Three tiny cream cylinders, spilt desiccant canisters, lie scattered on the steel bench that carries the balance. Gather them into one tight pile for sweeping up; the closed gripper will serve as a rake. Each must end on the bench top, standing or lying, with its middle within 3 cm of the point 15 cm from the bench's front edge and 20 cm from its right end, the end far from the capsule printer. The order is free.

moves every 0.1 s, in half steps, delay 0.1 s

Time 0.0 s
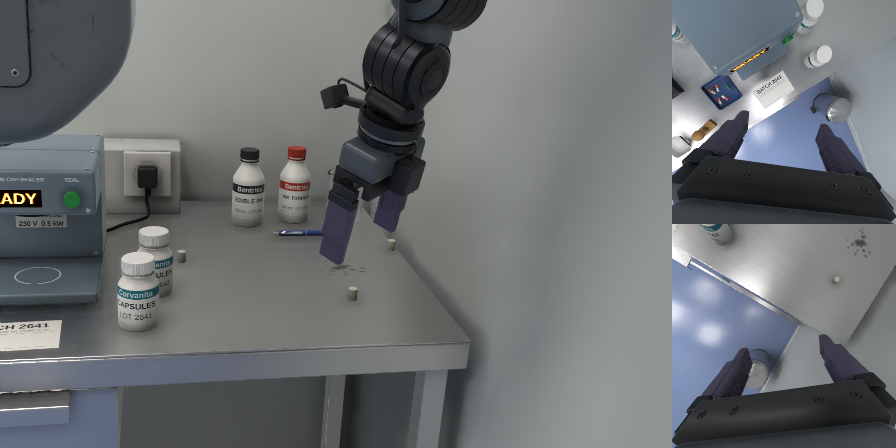C519 R510576454487596525560488579094e558450410 L402555458516599505587488453094e323472432

hold
B501500503
B503498513
B506497525
B509495538
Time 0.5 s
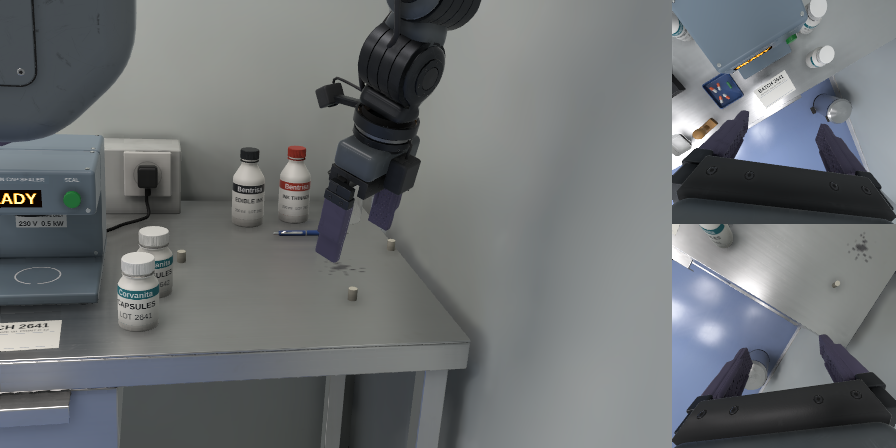C519 R506576461486596524556488582094e556450416 L398555458516599506590488458094e321472429

B512494549
B515493558
B517492565
B518492571
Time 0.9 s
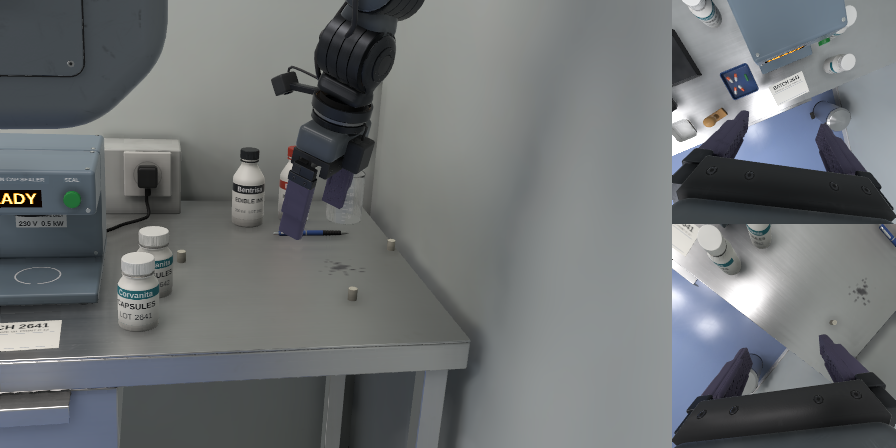C519 R488576481482596521540488591094e547450444 L382555459515598509596488475094e312472417

B518491575
B518491576
B519491575
B518492571
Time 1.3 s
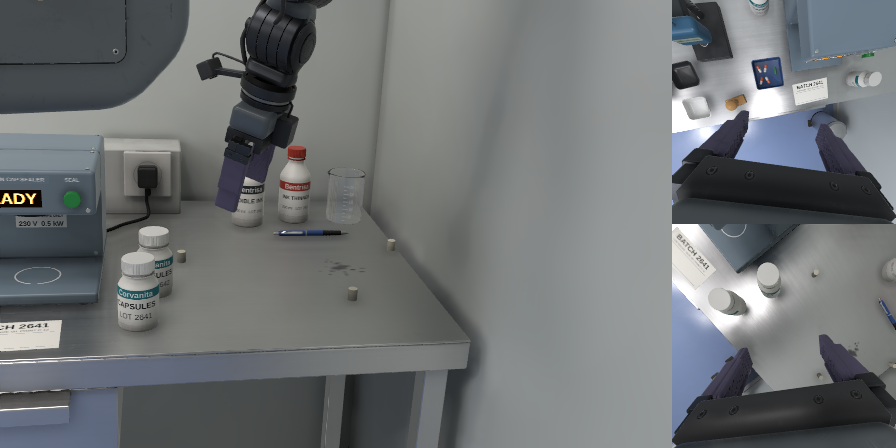C519 R464576498478596517520488597094e527450478 L365555455513598512599488495094e305472398

B517493566
B515493559
B512494550
B509495539
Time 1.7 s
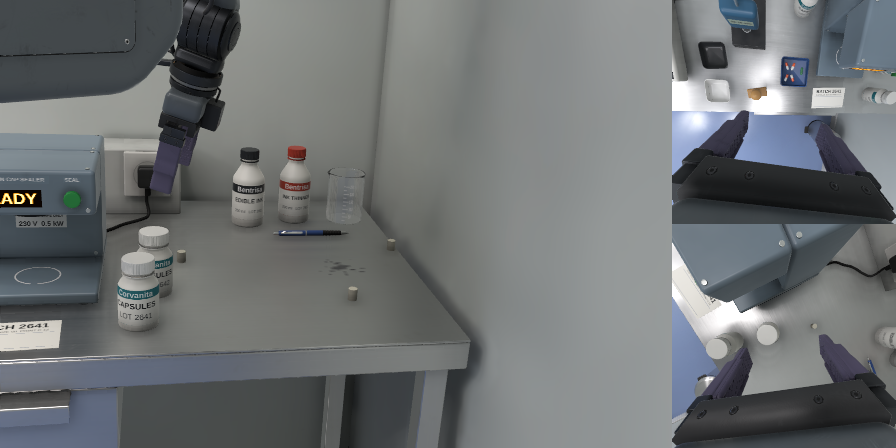C519 R440576510475596512502488599094e505450502 L351555450510598514598488513094e302472382

B507496528
B504498515
hold
hold
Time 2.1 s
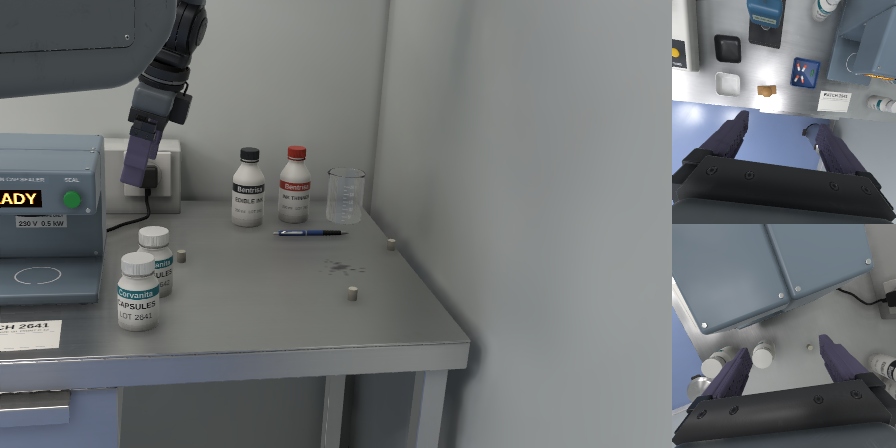C519 R433576513475596511497488599094e498450508 L347555447510599514598488518094e301472377

hold
hold
hold
hold
R502510508499514502460
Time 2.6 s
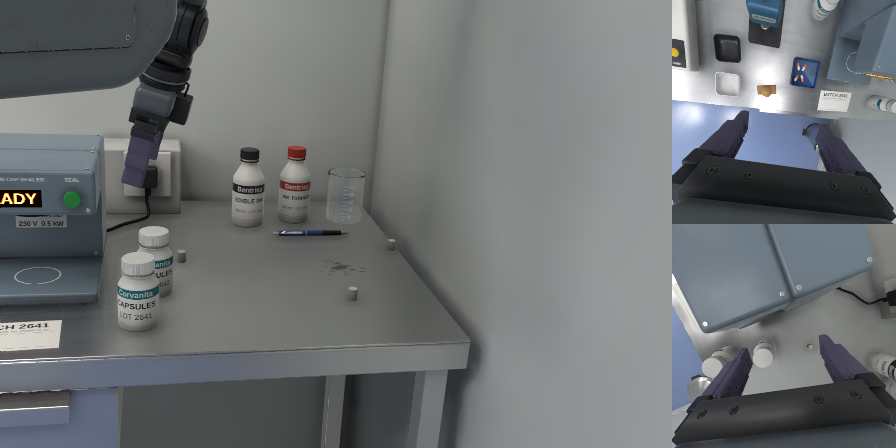C519 R433576513474596511497488599094e498450508 L347555447510599514598488518094e302472377

R505520515497530505460
R504528522498542507460
R506534527498550507500
R507536531500556508460
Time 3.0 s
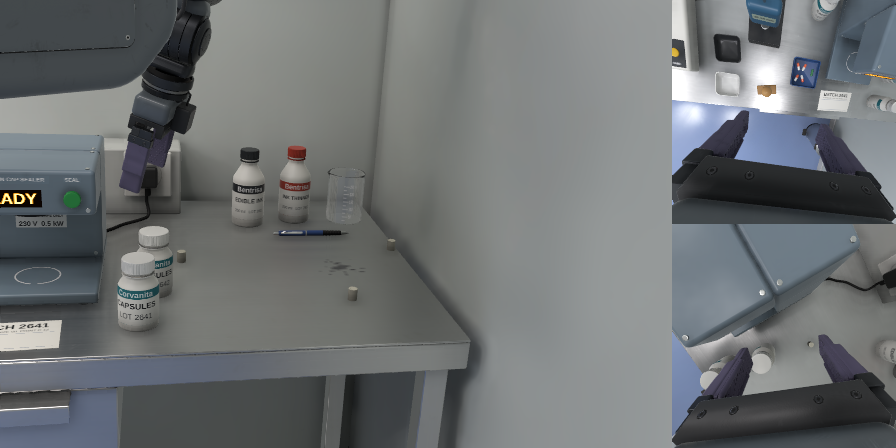C519 R434581516474595516522490597079e500457510 L347555447510599514598488518094e302472377

R507536531501558510460
R507538529501558510460
R507538529503558510460
R507538531505558509460
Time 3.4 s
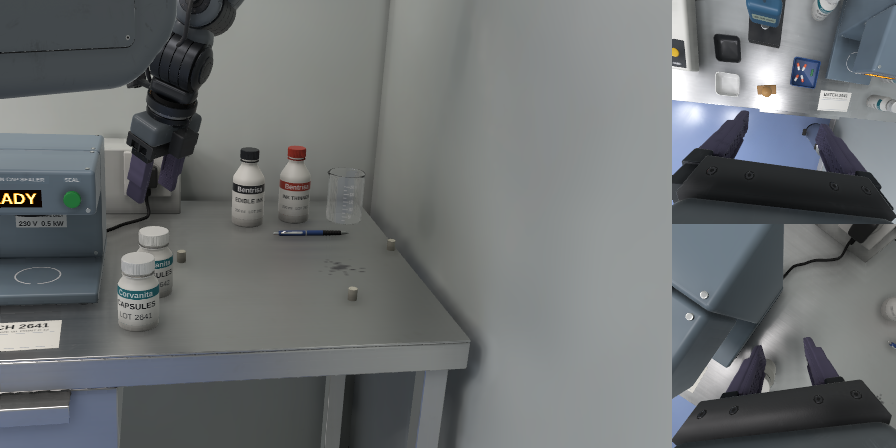C519 R435589523477593527562493578054e502468513 L347555447510599514598488518094e302472377

R507538531504556507460
R507538529504556507467
R506536527504554507500
R506530521506544507500
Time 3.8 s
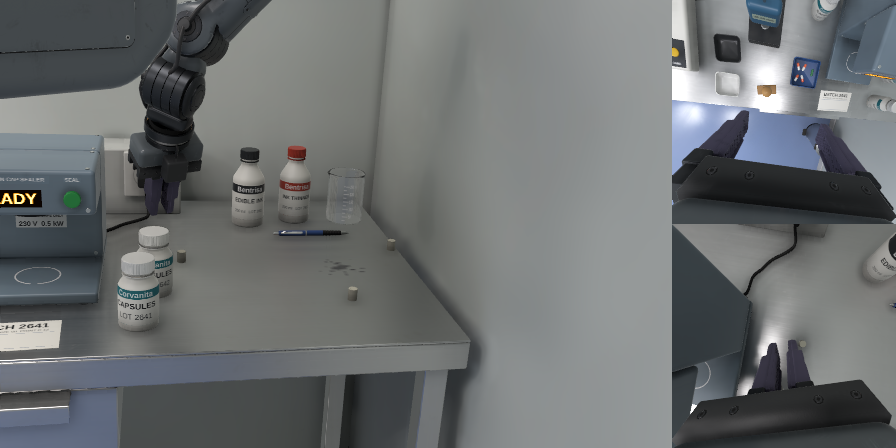C519 R437598531486591539591496540003e504483515 L347555447510599514598488518094e302472377

R505522515505534503500
R502512508502518501500
hold
hold
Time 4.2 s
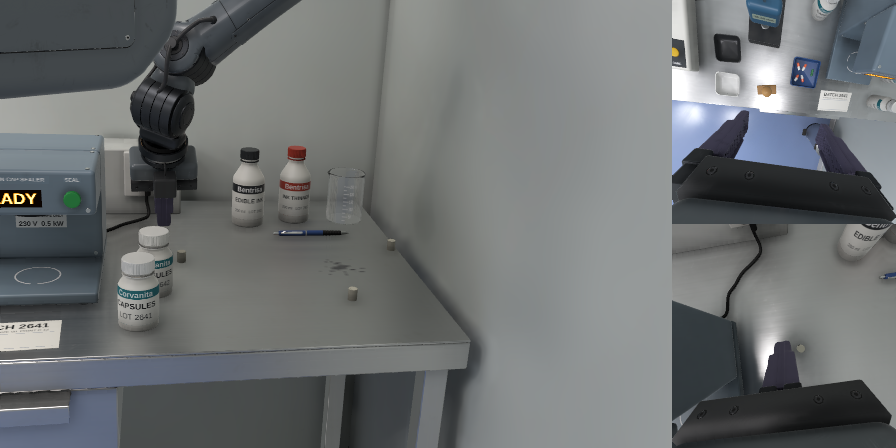C519 R437601533491590543597497525000e504490515 L347555447510599514598488518094e302472377

hold
hold
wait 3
R502508508502516501500
R505518515503530503500
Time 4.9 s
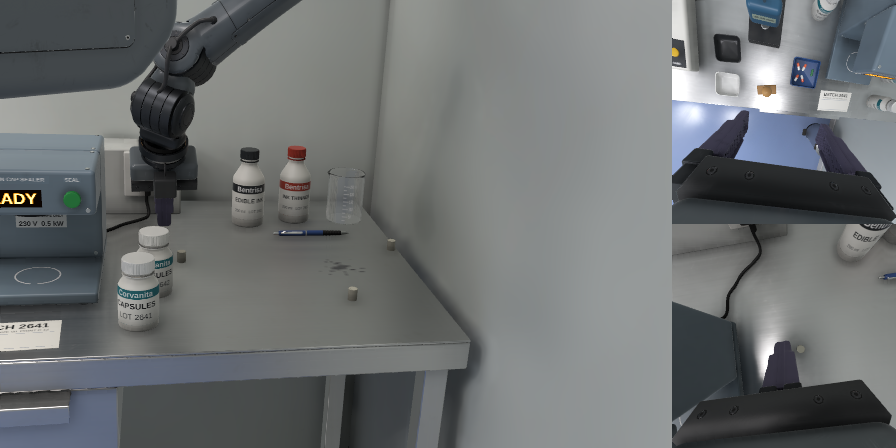C519 R438602533492590544597497524000e504492514 L347555448510599514598488518094e302472377

R505530515505540503500e502580491
R506534513507544502500
R506538505505540503500
R501534504505530503500
